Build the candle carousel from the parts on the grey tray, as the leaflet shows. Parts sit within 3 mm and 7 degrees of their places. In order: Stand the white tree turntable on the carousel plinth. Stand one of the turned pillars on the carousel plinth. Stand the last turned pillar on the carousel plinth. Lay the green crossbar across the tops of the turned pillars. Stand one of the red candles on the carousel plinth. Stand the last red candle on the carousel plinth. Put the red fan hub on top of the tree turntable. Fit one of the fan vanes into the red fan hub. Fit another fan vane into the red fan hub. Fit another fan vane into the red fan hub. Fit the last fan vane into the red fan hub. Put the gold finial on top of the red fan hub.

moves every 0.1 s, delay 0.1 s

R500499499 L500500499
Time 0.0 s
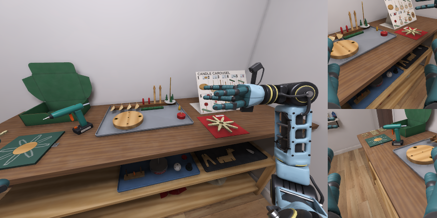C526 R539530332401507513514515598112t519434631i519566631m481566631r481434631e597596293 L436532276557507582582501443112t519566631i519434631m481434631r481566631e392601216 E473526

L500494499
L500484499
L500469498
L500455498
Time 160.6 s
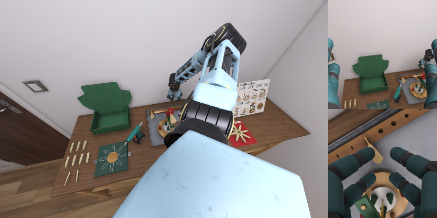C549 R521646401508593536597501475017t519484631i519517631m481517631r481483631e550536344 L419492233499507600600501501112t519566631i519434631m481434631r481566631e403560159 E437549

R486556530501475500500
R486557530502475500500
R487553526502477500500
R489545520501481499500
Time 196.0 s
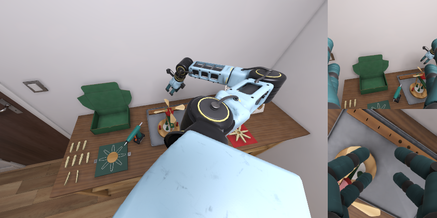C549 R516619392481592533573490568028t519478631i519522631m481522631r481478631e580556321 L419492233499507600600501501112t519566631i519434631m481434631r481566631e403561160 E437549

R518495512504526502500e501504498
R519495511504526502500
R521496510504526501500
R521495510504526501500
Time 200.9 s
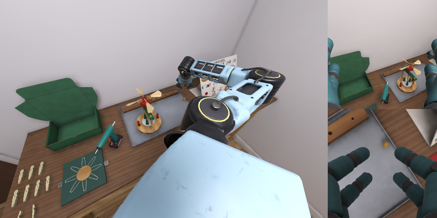C549 R536616403513587547599491489028t519478631i519522631m481522631r481478631e580556321 L419494233499507600600501501112t519566631i519434631m481434631r481566631e404561159 E437549

R501525498e500527500 L501526498e500526500
R501526498e500527500 L501527498e500528500
R501526499e500527500 L501527498e500527500
R501528499e500527500 L501528498e500528500
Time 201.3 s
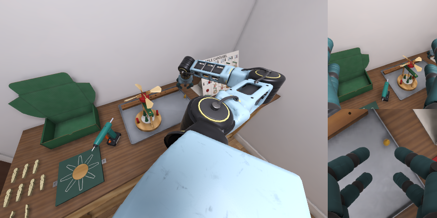C549 R536616403513587547599491489028t519478631i519522631m481522631r481478631e580556321 L419494233499507600600501501112t519566631i519434631m481434631r481566631e404561159 E437549

R500528499e500528500 L501528498e500528500
R500526499e500528500 L500527498e500527500
R500525499e500528500 L500526498e500526500
R500526499e500527500 L501527498e500527500
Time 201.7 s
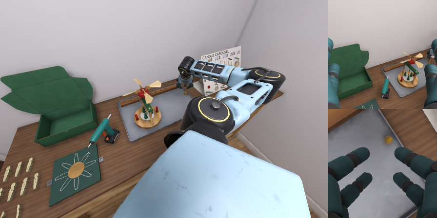C549 R536616403513587547599491489028t519478631i519522631m481522631r481478631e580556321 L419494233499507600600501501112t519566631i519434631m481434631r481566631e404561159 E437549

R501527499e500527500 L501527498e500528500
R501526499e500527500 L501526498e500526500
R501525499e500527500 L501526499e500526501
R501524498e500526500 L501525499e500525500
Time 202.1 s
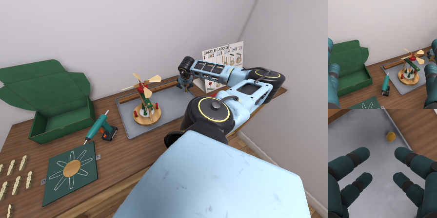C549 R536616403513587547599491489028t519478631i519522631m481522631r481478631e580556321 L419494233499507600600501501112t519566631i519434631m481434631r481566631e404561159 E437549

R500524498e500525500 L501525499e500525500
R500522498e500525500 L501522498e499523501
R500518499e501526499 L501518498e498519502
R501513499e500520500 L501513498
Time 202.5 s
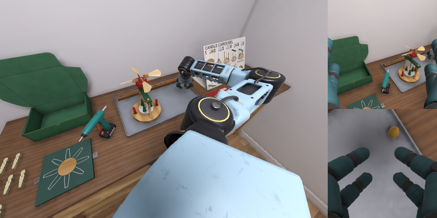C549 R536616403513587547599491489028t519478631i519522631m481522631r481478631e580556321 L419494233499507600600501501112t519566631i519434631m481434631r481566631e403561159 E437549

hold
hold
hold
hold
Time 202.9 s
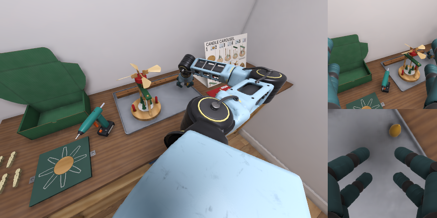C549 R536614403513587547599491489028t519478631i519522631m481522631r481478631e580556321 L419491233499507600600501501112t519566631i519434631m481434631r481566631e403559160 E437549

hold
R502499501501504500500
R504497504501508501500
R506496508502514501500
R508495512503519501500
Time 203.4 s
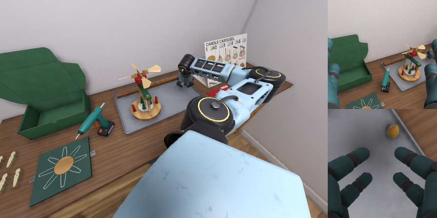C549 R537614404515587547598491484028t519478631i519522631m481522631r481478631e580556322 L419492233499507600600501501112t519566631i519434631m481434631r481566631e403560160 E437549

R510494514503522501500
R511494515504524501500
R511494516504525501500e487502515
R511494516504525501500
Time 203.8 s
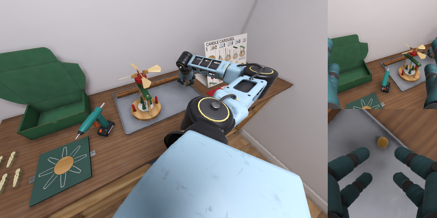C549 R540612408525586545592494461028t519478631i519522631m481522631r481478631e577556326 L419492233499507600600501501112t519566631i519434631m481434631r481566631e403560160 E437549

R511493516504525501500
R511493516504525501500
R511494515504525501500
R511494515503524501500
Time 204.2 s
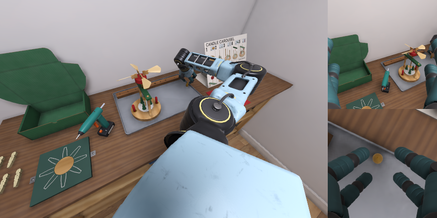C549 R544611414535585540578497438028t519478631i519522631m481522631r481478631e572557331 L419492233499507600600501501112t519566631i519434631m481434631r481566631e403560159 E437549

R510494513503520501500
R508495510503516501500
R505496505502510500500
hold
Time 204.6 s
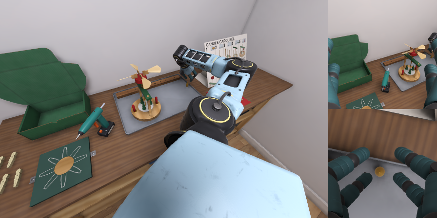C549 R547610418542584534563500422028t519478631i519522631m481522631r481478631e567556336 L419492233499507600600501501112t519566631i519434631m481434631r481566631e403560159 E437549

hold
hold
hold
R500506502
R500514504
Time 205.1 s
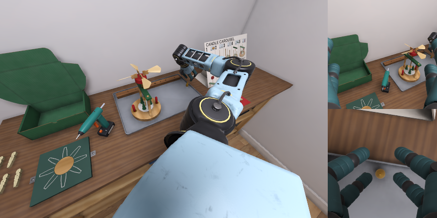C549 R547609418544584533560500420028t519478631i519522631m481522631r481478631e566555337 L419492233499507600600501501112t519566631i519434631m481434631r481566631e403560159 E437549

R500525504
R500532502
R500532500e494505503
R501527499501500501500e496505503
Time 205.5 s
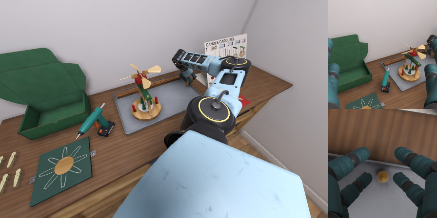C549 R547617420544584533560499420028t519478631i519522631m481522631r481478631e564555338 L419492233499507600600501501112t519566631i519434631m481434631r481566631e403560159 E437549

R500517498
hold
L500500498
hold
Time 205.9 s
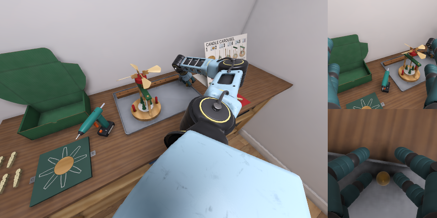C549 R547623420543584533560500420028t519478631i519522631m481522631r481478631e563556339 L419492233499507600600501501112t519566631i519434631m481434631r481566631e403560159 E437549

R501499499
hold
Rt500506500i500494500m500494500r500506500
Rt500504500i500498500m500498500r500502500
Rt500505499i500492498m500493498r500507498
Rt500505500i500495500m500495500r500505500
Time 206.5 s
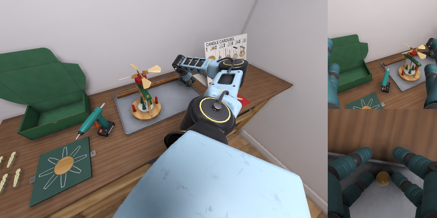C549 R547623420543584533560501420022t519481631i519519631m481519631r481481631e563556339 L419492233499507600600501501112t519566631i519434631m481434631r481566631e403560159 E437549

Rt500505500
Rt500504501i500497501m500502501r500498501
Rt500502500i500498500m500499500r500501500
R501500499t500502499i500496498m500494498r500506498
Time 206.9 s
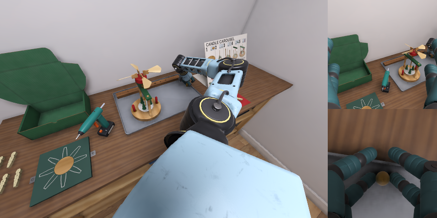C549 R547623420543584533560501420011t519487631i519514631m481517631r481484631e563556339 L419492233499507600600501501112t519566631i519434631m481434631r481566631e403560159 E437549

Rt500505498i500491497m500489497r500511497
Rt500505498i500492497r500510497
Ri500495498
hold
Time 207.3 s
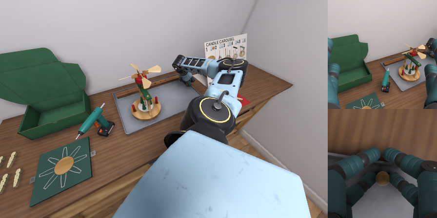C549 R547623420543584533560501420000t519491630i519507629m481515631r481485631e563556339 L419492233499507600600501501112t519566631i519434631m481434631r481566631e403560159 E437549

hold
hold
hold
hold
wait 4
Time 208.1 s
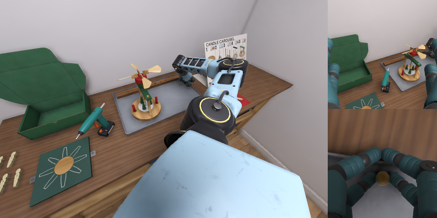C549 R547623420543584533560501420000t519492629i519506628m481515631r481485631e563556339 L419492233499507600600501501112t519566631i519434631m481434631r481566631e403560160 E437549

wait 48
R500488499
R500475499
R500456499
R500441499
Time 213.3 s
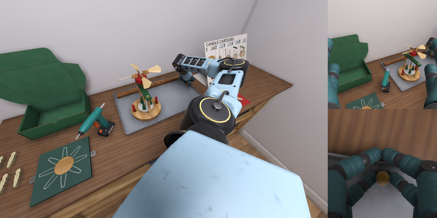C549 R547621420543584533560501420000t519492629i519506628m481515631r481485631e564556338 L419492233499507600600501501112t519566631i519434631m481434631r481566631e403560159 E437549

R501430499
R501425499
R501424499e495497504
R500423498e491498507
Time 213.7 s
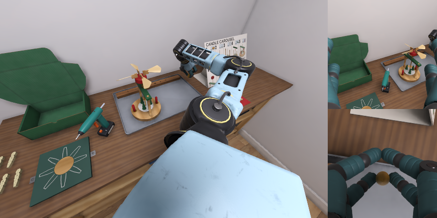C549 R547601420543584533561501421000t519492629i519506628m481515631r481485631e566555337 L419492233499507600600501501112t519566631i519434631m481434631r481566631e403560159 E437549

R498423497500499499500
R494424496500496499500
R485430492500490499500
R476439489500484499500
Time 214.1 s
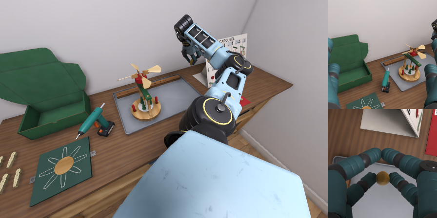C549 R547577419542584534562501421000t519492629i519506628m481515631r481485631e563554339 L419492233499507600600501501112t519566631i519434631m481434631r481566631e403560159 E437549

R468453486500479499500
R464466485500476499500
R463478484500475500500
R463486484500475500500
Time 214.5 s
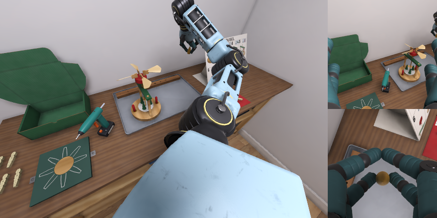C549 R538561416535584542576500435000t519492629i519506628m481515631r481485631e560552341 L419492233499507600600501501112t519566631i519434631m481434631r481566631e403560159 E437549

R463492484500474500500
R463496484500474500500
R464498483500474500500
R464499483500474501500
